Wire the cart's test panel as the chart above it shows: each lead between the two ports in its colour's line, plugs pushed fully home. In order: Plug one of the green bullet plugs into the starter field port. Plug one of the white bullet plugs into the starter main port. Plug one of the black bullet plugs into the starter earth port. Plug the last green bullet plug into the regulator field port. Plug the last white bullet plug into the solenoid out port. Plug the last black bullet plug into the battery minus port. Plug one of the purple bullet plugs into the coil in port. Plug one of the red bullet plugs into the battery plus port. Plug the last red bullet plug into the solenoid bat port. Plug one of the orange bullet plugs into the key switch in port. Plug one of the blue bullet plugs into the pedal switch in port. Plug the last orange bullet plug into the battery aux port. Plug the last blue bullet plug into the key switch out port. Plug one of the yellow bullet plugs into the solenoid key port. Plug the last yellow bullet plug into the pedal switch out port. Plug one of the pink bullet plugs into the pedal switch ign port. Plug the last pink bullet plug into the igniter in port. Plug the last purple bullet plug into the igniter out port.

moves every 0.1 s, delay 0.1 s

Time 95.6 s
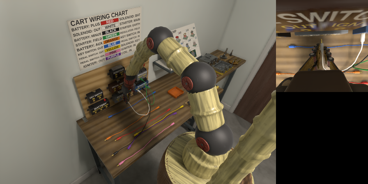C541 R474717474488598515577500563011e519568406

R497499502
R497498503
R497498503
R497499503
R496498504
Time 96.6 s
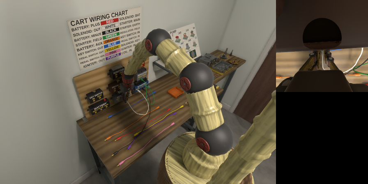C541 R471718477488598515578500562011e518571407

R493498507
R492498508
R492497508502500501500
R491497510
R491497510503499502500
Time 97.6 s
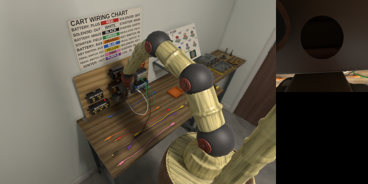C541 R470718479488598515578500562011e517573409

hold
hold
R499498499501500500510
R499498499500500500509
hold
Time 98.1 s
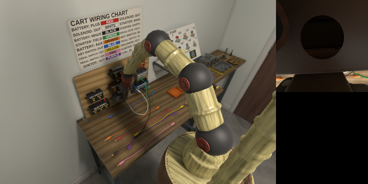C541 R470718479489598515578500562011e517572408

hold
R500498499
hold
hold
hold
R501492498
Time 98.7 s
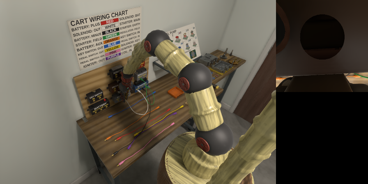C541 R469718479488598514578500562020e517572408

R502486496501500501500
R504477489501497501500
R506472480500493501500
R507471468499486501500
R508474458499480500500
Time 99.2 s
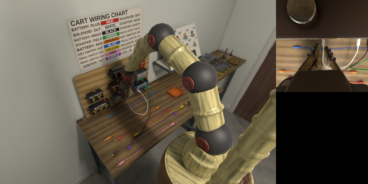C541 R472707471485598514571501571020e521561401

R505477452499477500500
R502481448498476500500
R497488446498475500500
R493494445498475500500
R489499444498476500500
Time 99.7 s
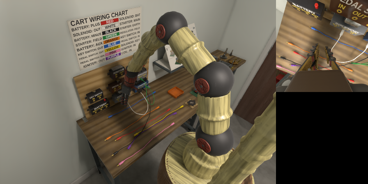C541 R472699444480598505533502594020e525549387

R487501444497476500500
R487502445497476500500
R487503445498476500500
R488503445498476500500
R488504445498476500500
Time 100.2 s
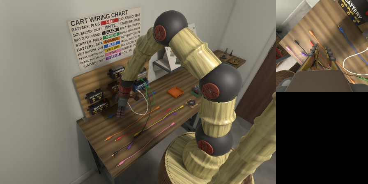C541 R465700415481598493490505599020e521546376

R490508446498476500500
R492512448498475499500
R494516450498476499500
R494518454498478500500
R497517461498482500500
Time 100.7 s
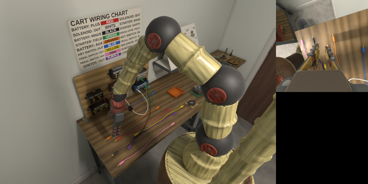C541 R460709385489598484445507583020e514549367

R498513470498486500500
R500508480499490500500
R500504488499494501500
R501501495
hold
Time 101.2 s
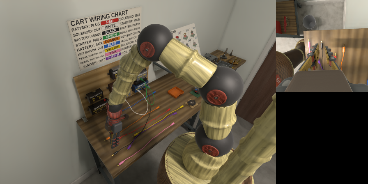C541 R459713377491598481435508576020e510553364

R501498501500500500500
hold
hold
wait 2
R502499501
hold
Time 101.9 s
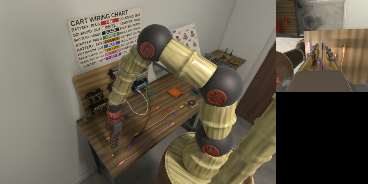C541 R459713377491598481435509576020e510553365

R502499501
hold
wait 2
R502502500
R504508500
R505519500
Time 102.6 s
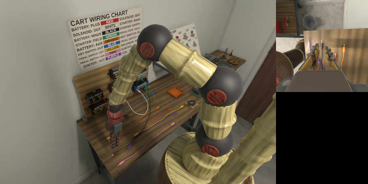C541 R460714377491598481435509576020e509554365

R506527501
R508533500
R507532500
R506526499
R504518499
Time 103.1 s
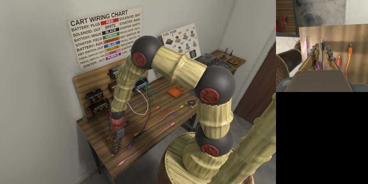C541 R462730377491598481435509576020e503566370

R502511499
R502507499
hold
R502501499500500500490
R502501499500500500490
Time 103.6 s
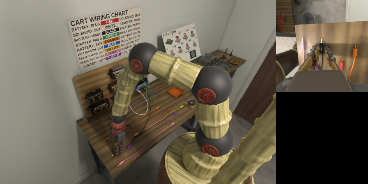C541 R462735377491598481435508576020e502569370

R502501499499500500490
hold
hold
R501500501501500501486
hold
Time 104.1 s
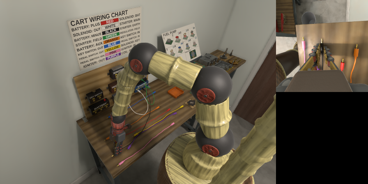C541 R463735377491598480435510576012e502569370

hold
hold
hold
hold
hold
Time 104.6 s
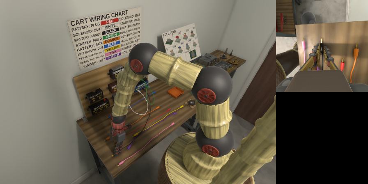C541 R463735377491598481435509576011e502569370

R500494502
R501487502
R505475501500502500500
R512464499500506500500
R522459497500511500500
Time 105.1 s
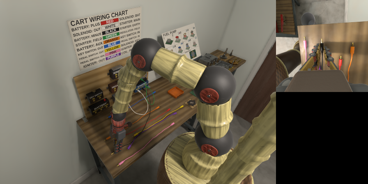C541 R464726377490598482438508578011e507561368

R532458496500516501500
R537458496500519500500
R537458497501520500500
R530460501501522499500
R520465507501524499500
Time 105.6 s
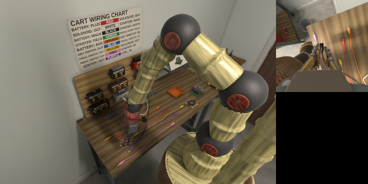C541 R483701376482598490474505596011e530541358

R498480519500525499500
R477495530500525500500
R464506537501523500500
R460510537502521500500
R460511535502520500500
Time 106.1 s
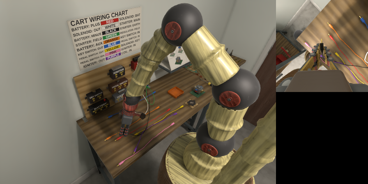C541 R470701391481598498513505599011e522540364

R461510534502520501500
R462509535502520501500
R462510536502519501500
R462512538502519501500
R463513539502520501500
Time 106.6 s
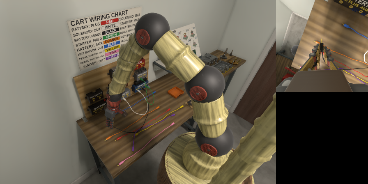C541 R448708410483598507547502588011e504550375

R465513539501520500500
R468512538501519500500
R473510533502516500500
R479507527502512501500
R485504519501508501500
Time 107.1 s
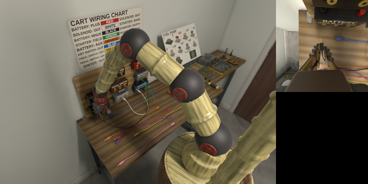C541 R430716430487598514574500568011e493563383

R490502514501505501500
R494501510
R496500508500501500500
R497500505
hold
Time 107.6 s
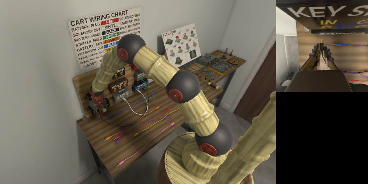C541 R427717434488598514576500565011e491568385

hold
R502497499
hold
R501499501500501500500
R499500503500502500500
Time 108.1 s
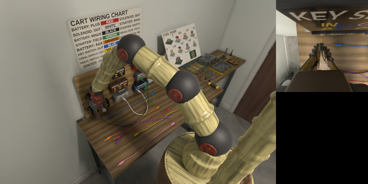C541 R427717434488598515576500564011e491568385

R498499504
R498498504
R499498504
R499498504
R497498505501501501500
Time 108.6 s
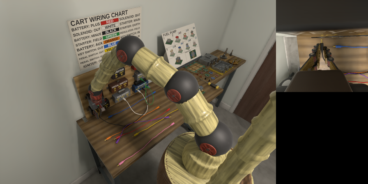C541 R425718436488598515577500564011e490569386

R496498506
hold
hold
hold
R497497506
R494498509
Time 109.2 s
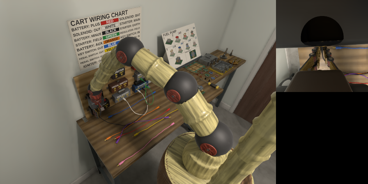C541 R424718438488598515578500563011e490571387

R493498510502500502500
R493497510
R491497512
R490496514502500503500
R492496511
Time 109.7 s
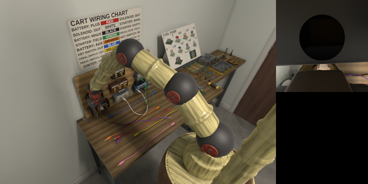C541 R422718440488598515577499563011e489573388

R493496510503500503500
R496497506502500502500
R500497501501500501500
R501497500
hold
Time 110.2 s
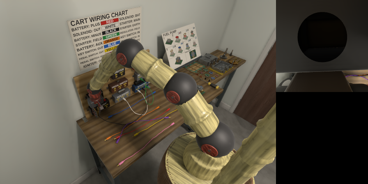C541 R422718440488598515577500563011e489572387

hold
R501497501500500501510
R501497501500500501509
hold
hold
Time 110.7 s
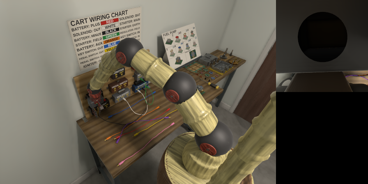C541 R422718440488598514577500563011e489572387

R500498501501500500500
R501498500
hold
hold
hold
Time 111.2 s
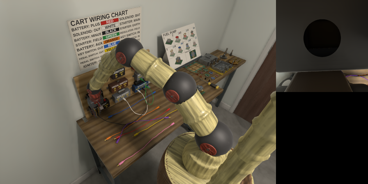C541 R422718440488598515577500563020e489572387

hold
R502492499
R504486497500499501500
R508478492500496501500
R514473486499492500500
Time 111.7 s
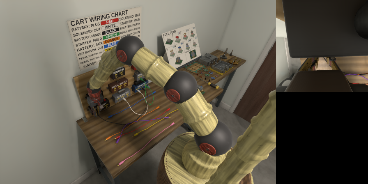C541 R424711437486598515575500567020e492567385

R520470479499484500500
R526472472499478500500
R529476467499474500500
R531481464498472500500
R533489462498472500500
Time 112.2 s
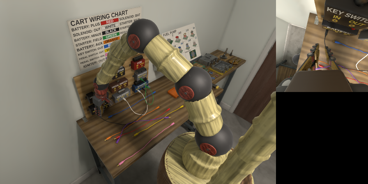C541 R438699421481598506539502592020e504550378

R534495461498472500500
R536500460498472499500
R536501460498472499500
R536502459498472499500
R536501459498471499500
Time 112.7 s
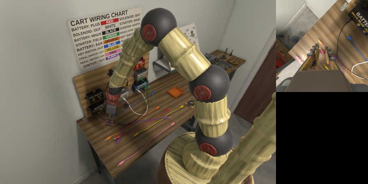C541 R455699401481598495493504600020e514543371

R536502459498471499500
R535502460498472499500
R531503465498472499500
R524505474498472499500
R509509492499472499500
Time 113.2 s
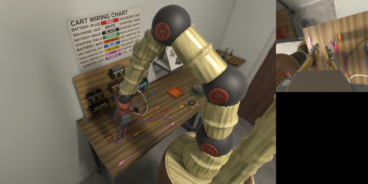C541 R471701382487598484444506582020e520540365

R495513510499472499500
R483516525499473499500
R478518531499475499500
R479515528499479499500
R485510522500484500500
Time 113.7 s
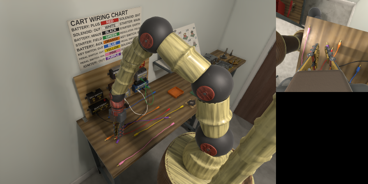C541 R463710393499598478412509547020e508552375

R491505514501489500500
R496502508501494500500
R498500504501497501500
hold
hold
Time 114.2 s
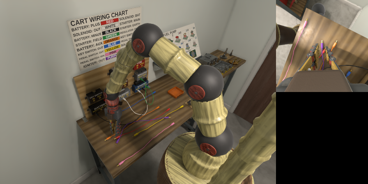C541 R460713397501598479407509536020e505556378

R501499500
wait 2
R502503500
R503509501500501500500
R505519502500502500500
R506527502500502500500
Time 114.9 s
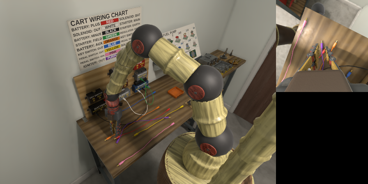C541 R460716398501598479408508537020e503559379

R507533501499502500500
R506533501
R505526501
R504518500501501501500
R503511500
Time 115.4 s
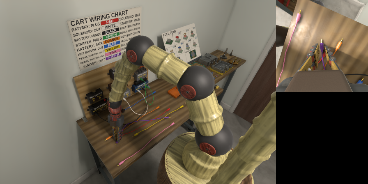C541 R462733398500598478409509540020e499571385

R502507499
hold
R502502500
R502502500500500499490
R502502500500500499490
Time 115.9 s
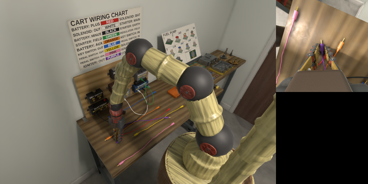C541 R462735398500598479409508540020e498572385

R502502500499500500490
hold
hold
R501502500501499500484
hold
